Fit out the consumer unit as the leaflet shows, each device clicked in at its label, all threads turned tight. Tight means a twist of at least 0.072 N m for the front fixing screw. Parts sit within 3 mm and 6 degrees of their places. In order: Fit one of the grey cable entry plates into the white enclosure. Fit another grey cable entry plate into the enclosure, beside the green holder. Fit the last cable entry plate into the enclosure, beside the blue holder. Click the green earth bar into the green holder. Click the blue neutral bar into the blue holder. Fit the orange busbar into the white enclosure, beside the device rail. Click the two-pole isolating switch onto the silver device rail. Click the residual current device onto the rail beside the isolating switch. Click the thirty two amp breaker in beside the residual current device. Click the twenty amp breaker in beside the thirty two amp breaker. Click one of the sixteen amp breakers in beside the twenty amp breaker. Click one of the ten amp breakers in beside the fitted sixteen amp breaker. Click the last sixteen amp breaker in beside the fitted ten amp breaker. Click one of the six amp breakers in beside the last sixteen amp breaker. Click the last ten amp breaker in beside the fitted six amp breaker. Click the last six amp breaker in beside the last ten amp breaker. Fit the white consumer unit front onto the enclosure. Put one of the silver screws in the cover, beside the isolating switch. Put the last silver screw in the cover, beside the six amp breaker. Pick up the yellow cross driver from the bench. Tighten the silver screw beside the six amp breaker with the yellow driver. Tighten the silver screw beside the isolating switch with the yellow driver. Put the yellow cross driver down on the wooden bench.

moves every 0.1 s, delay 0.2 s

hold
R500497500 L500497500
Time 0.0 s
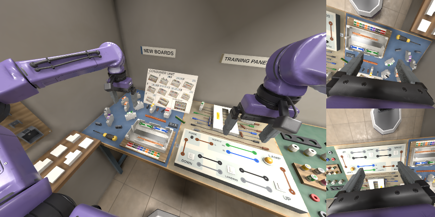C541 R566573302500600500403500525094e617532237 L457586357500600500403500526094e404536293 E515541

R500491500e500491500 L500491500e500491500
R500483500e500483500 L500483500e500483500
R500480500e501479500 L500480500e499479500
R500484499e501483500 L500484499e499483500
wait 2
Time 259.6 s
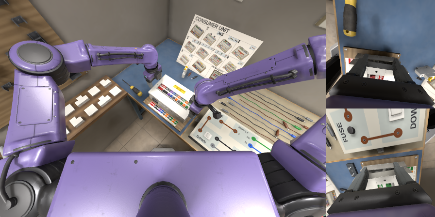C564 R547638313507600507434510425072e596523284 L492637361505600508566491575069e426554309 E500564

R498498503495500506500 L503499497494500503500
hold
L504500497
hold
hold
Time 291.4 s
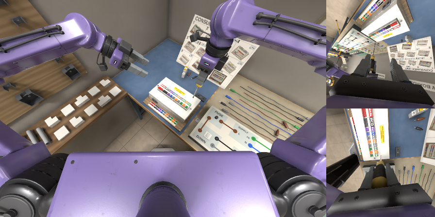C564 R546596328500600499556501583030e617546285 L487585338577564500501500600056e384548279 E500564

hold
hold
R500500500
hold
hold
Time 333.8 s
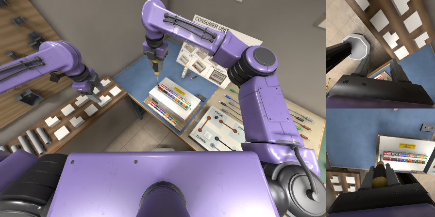C564 R496603356500600500579501439030e567557312 L428613323500600501501499600056e373554259 E500564

R500503501500579500500
R501503501500579500500e497479494
R501504501500579501500
R501504501499579501500e495479492
R501504501499579501500e493478491
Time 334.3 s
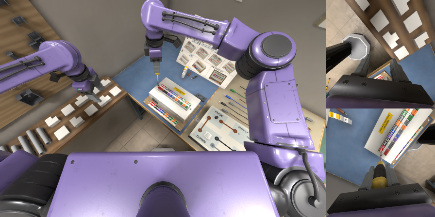C564 R496603357500600501482501402030e566547310 L428613323500600501501499600056e374554259 E500564

R501504501499578500500e492479490
R500504501499578500500e490479490
R500504500500578500500e489479489
R500504500500579500500e488479488
R500503500500575501500e488481488
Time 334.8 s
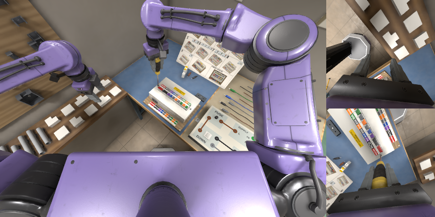C564 R496603357500600500402500482030e562538306 L428613323500600501501499600056e374554259 E500564

R500501501500555501500
R500499501500527501500
R500498501500487500500
R500498501500455500500e510511508
R500498501501434501500
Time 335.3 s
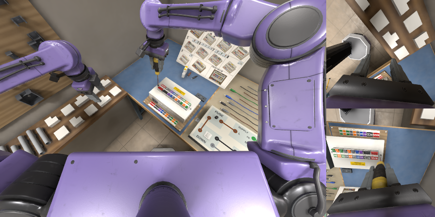C564 R496603356500600500411500546030e559533302 L428612323500600501501499600056e374554259 E500564

R500499501500426501500
R500500501500424501500e512522512
R500500500500423500500
R499500500501423500500e509525512
R499500500501423500500
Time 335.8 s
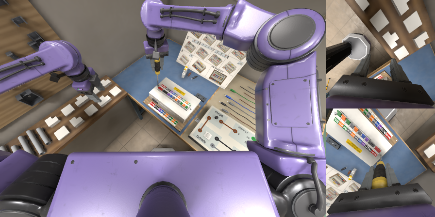C564 R496603356499600500410499457030e564541307 L428613323500600501501499600056e373554259 E500564

R499500500501423500500e506525510
R500500500500423500500
R500500499500424500500e504525508
R500500499501423500500
R499500499501423500500e503526506
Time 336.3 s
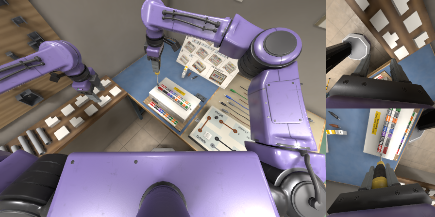C564 R496603356499600500508500400030e566550310 L428613323500600501501499600056e374554259 E500564

R500500499501423500500
R500500499501423500500e500524505
R500500499501423500500e498525505
R500500499501423500500
R500500499501423500500e495525504
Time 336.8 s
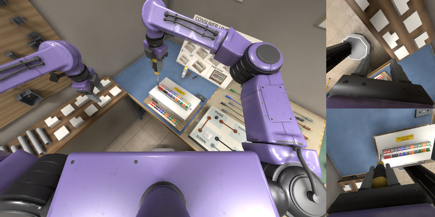C564 R496603356499600500588501452030e567560313 L428613323500600501501499600056e374554259 E500564

R500500499501423500500
R501500499501423500500e495527502
R501500500501423500500
R501501500500427500500
R501503500500448500500
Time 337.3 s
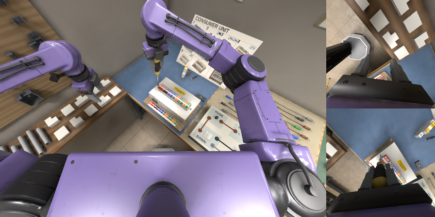C564 R496603356499600500583500556030e565571314 L428613323500600501501499600056e374554259 E500564

R500505500500471500500e499506500
R500505500e502501500
hold
hold
hold
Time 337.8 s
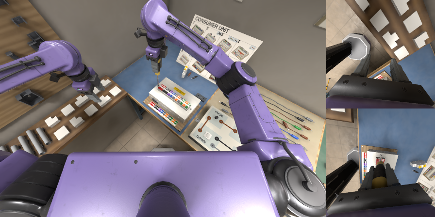C564 R496603356499600500538500592030e565573314 L428613323500600501501499600056e374554259 E500564

R499504501500525500500
R499504501500550500500e504488500
R499504501500571500500e507481499
R499504501499577500500e504479499
R499504502499578500500e505478498
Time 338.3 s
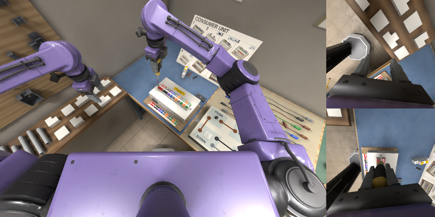C564 R496603356499600500564500577030e565570314 L428613323500600501501499600056e373554260 E500564

R499504502499578500500e504476497
R500504501500579500500e504477497
R500504501500579500500e503477496
R500504501500579500500e501477496
R500504502499579500500e499477495
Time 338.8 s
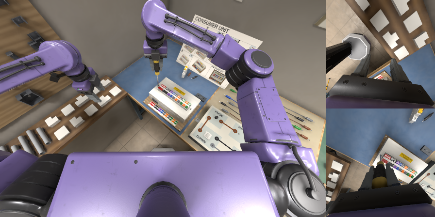C564 R496603356499600500598501479030e567560313 L428613323500600501501499600056e373554259 E500564

R500504502499579500500e498476494
R500504502499579501500e497477494
R500504501499579500500e496477493
R500504501499579501500e495477493
R500504501499579500500e494478492
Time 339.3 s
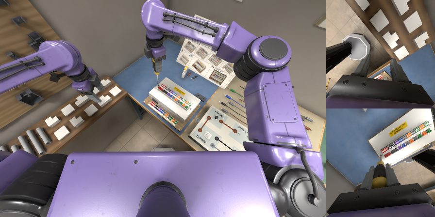C564 R496603357499600500526500403030e566550311 L428613323500600501501499600056e373554259 E500564

R500504501499579501500e493478492
R500504501499579501500e492479491
R501504501500579501500e491479491
R500504500500579501500e490479490
R500504500500579501500e489479489
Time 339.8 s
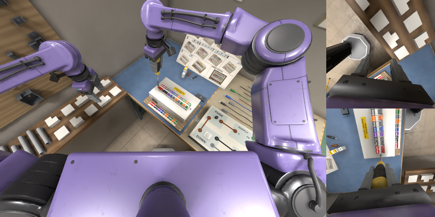C564 R496603357500600500425500433030e563540307 L428613323500600501501499600056e373554259 E500564

R500504500499579501500e486480489
R500504501499575501500e486482488
R500501501499554501500
R500499501500527501500
R500499501500487500500
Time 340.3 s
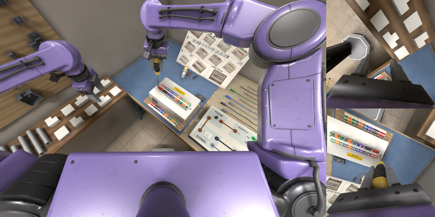C564 R496603356500600500406500534030e558532302 L428613323500600501501499600056e373554259 E500564

R500499501500456500500e510511508
R500499501501434501500
R500499501501426501500
R500499501500424501500e513522513
R499499501500423500500
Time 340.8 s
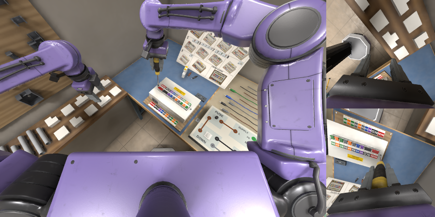C564 R496603356500600500400500499030e561536304 L428613323500600501501499600056e374554259 E500564

R499500501500423500500e510525512
R499500500501423500500
R499500500501423500500e508524510
R499500499501423500500
R499501499500423500500e505526509
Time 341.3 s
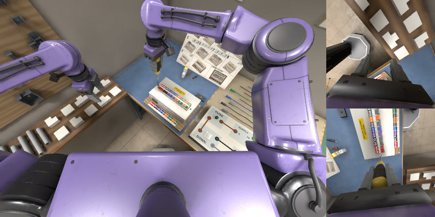C564 R496603356500600500455500411030e565545308 L428613323500600501501499600056e374554259 E500564

R500501499500423500500
R500501499500423500500e503525507
R500500499501423500500
R500500499501423500500e501525506
R500500499501423500500
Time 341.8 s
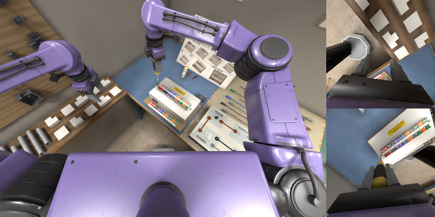C564 R496603356500600500559500419030e567555311 L428613323500600501501499600056e374554259 E500564

R500500500500423500500e499526504
R500500500500423500500
R501500500501423500500e495526504
R501500499501423500500
R501501499501423500500e495527502
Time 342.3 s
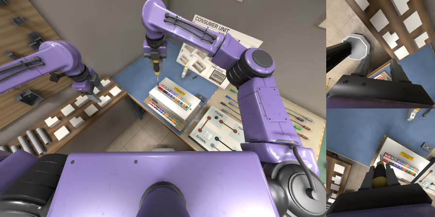C564 R496603356500600500599500516030e566564313 L428613323500600501501499600056e374554259 E500564

R501501500501427500500
R500503500500448500500
R500505501500472500500
hold
hold
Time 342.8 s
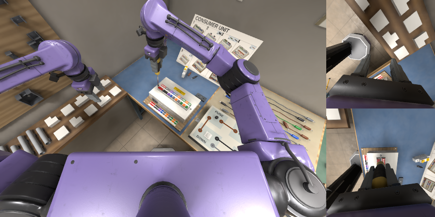C564 R496603356500600500543500590030e564572314 L428612323500600501501499600056e374554259 E500564

R500505501
hold
hold
R500505501500525501500e504499500
R499505501500549501500e505490500
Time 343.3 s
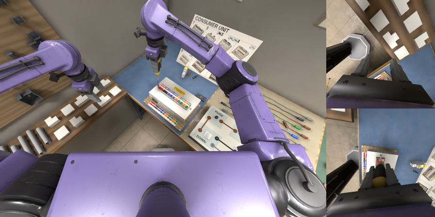C564 R496603356500600500539500592030e564572314 L428612323500600501501499600056e374554259 E500564

R499505501500570500500e505482500
R499505501499576500500e504479500
R499505501499578500500e504477499
R499505501499579500500e504478498
R499505501499579500500e503477497
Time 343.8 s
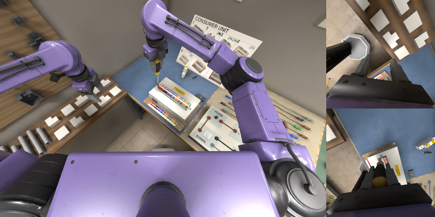C564 R496603356499600500590501543030e566566314 L428613323500600501501499600056e373554259 E500564

R500505501499579500500e502478497
R500505502499579501500e502476496
R500505502499579500500e500477495
R500505501499579500500e498478495
R500505501499579500500e498478494
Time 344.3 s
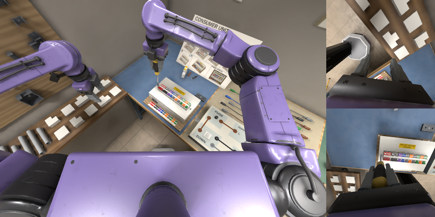C564 R496603356499600501580501439030e567556312 L428613323500600501501499600056e373554259 E500564

R500505501499579500500e496478494
R500505501499579501500e495476493
R500505501499579501500e494478493
R500505501499579501500e493478492
R500505501499579501500e492479492
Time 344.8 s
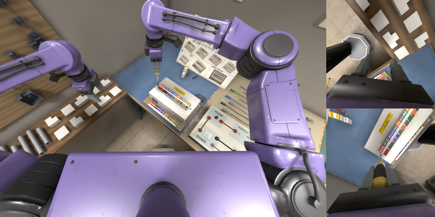C564 R496603357499600501482501402030e565546309 L428613323500600501501499600056e373554259 E500564

R500505501499579501500e491479491
R500505500499579501500e490479490
R500505500499579501500e488479489
R500505500499579501500e487480488
R500505500499575501500e487481488
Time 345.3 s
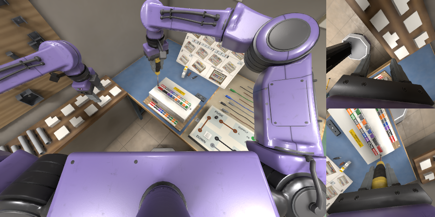C564 R496603357500600501404500471030e562537305 L428613323500600501501499600056e373554259 E500564

R500502501499555501500e490487491
R500500501500527501500
R499500501500488500500
R499500501500456500500e509511508
R499500501500434501500
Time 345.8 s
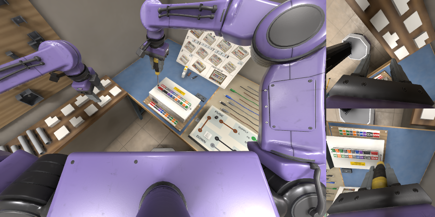C564 R496603356500600500411500546030e558532302 L428612323500600501501499600056e374554259 E500564

R500500501500426501500e515522514
R500500501500424501500
R500500501500424501500e512524513
R499500501500423501500
R499500500500423500500e509525511
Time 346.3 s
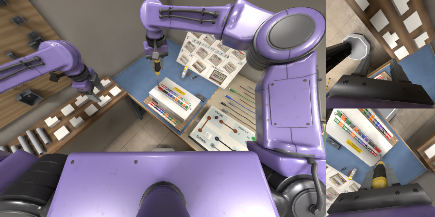C564 R496603356500600500410500457030e563540306 L428612323500600501501499600056e373554259 E500564

R499500500501423500500
R499500499501423500500e506525509
R500500499501423501500
R500500499500423500500e505525507
R500500499500423500500
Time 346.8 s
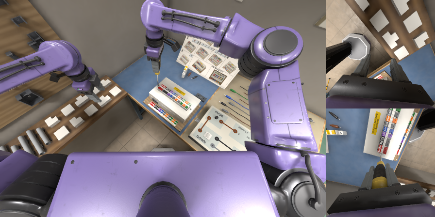C564 R496603356500600500497500400030e566550310 L428613323500600501501499600056e374554259 E500564

R499500499500423500500e500525506
R500500499501423500500
R500500499501423500500e499525505
R500500499501423500500
R500500499500423500500e498526503
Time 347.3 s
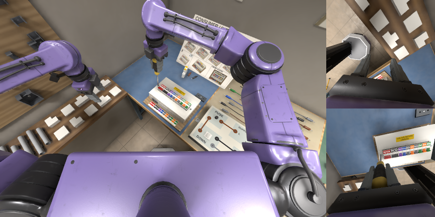C564 R496603356499600500592501462030e567559312 L428612323500600501501499600056e374554259 E500564

R501500500500423500500
R501500500501423500500e494526503
R501500500501423500500
R500501500501427500500e493525500
R500503500501448500500
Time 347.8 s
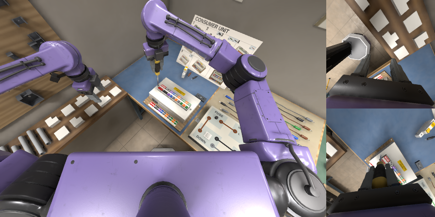C564 R496603356499600500583501556030e566570314 L428613323500600501501499600056e374554259 E500564

R500505500500471500500
R500505500
hold
hold
hold
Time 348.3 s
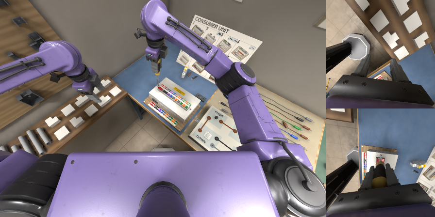C564 R496604356500600500538500592030e564574314 L428613323500600501501499600056e373554259 E500564

R499505501500525500500
R499505501500550501500e505490501
R499505501500571501500e507484500
R499505501499577501500e506480500
R499505502499578501500e506476499
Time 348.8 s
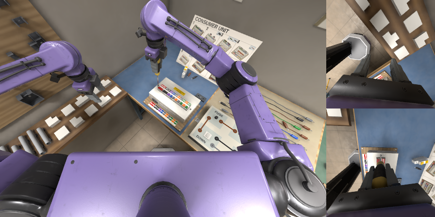C564 R496604356499600501564500577030e565571314 L428613323500600501501499600056e373554260 E500564

R499505502499579501500e504478499
R499505501499579500500e504479497
R499505501499579500500e501478497
R499505502499579500500e501477496
R500505502499579501500e500476496
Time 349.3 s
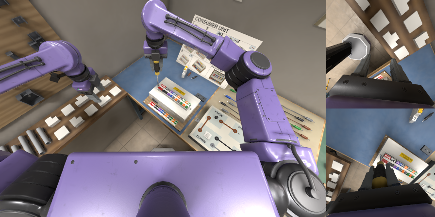C564 R496603356499600501598501479030e567561313 L428613323500600501501499600056e373554259 E500564

R500505502499579501500e500477495
R500505501499579501500e500477494
R500505501499579501500e497479495
R500505501499579500500e496478493
R500505501499579500500e494478493
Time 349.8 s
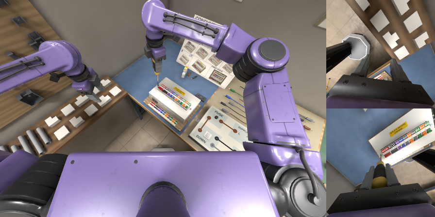C564 R496603357499600501515501401030e567551311 L428613323500600501501499600056e373554259 E500564

R500505501499579501500e493477492
R501505501499579501500e493477491
R501505501499576501500e492480491
R500505501499563501500e493484493
R500505500499547501500e495489495
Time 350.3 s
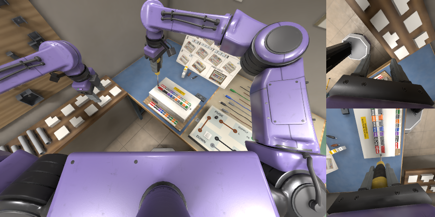C564 R496603357500600501426500433030e564542308 L428613323500600501501499600056e373554259 E500564

R500505500499535501500e496491496
R500505500500529501500e496493497
R500505500500527501500e496493497
R499505501499530501500e495494497
R499505501499543501500e492491494
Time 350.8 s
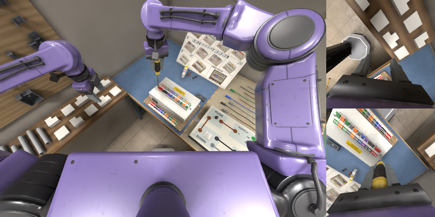C564 R496603356500600501401500488030e562537305 L428613323500600501501499600056e373554259 E500564

R500505501499555501500e490488492
R500502500500547501500e493488492
R500500500500525501500
R499500501500488501500
R499500502500456501500e508512509
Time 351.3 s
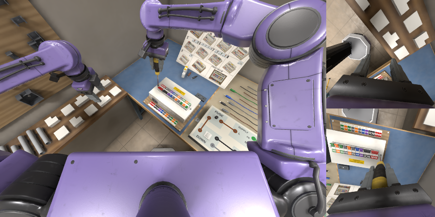C564 R496603356500600501411500546030e559533302 L428612323500600501501499600056e374554259 E500564

R499500501500435501500
R499500501500426501500e514522513
R499500501500424501500
R499500501500423501500e512525513
R499500501500423501500
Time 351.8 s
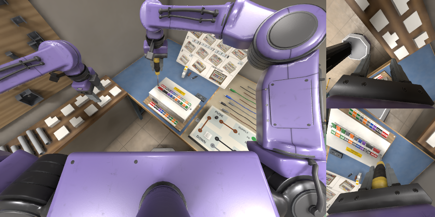C564 R496603356500600500402500478030e562539306 L428612323500600501501499600056e373554259 E500564

R499500500500423501500e510525511
R500500500500423501500
R500500499501423501500e508525509
R500500500501423500500
R499500499501423500500e503525507
